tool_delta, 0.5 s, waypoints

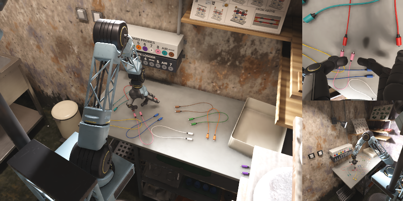R -97 1183 1093, 0 100 -4, 87 2 49, 25, tips 0 -25 157, 30 125 157, 0 23 160, -30 125 157. Base. Camera 1239, -1 72 70, 100 2 0

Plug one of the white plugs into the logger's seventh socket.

R316595466505497455501t500501500i500501500m500500500r500500500 B500500500
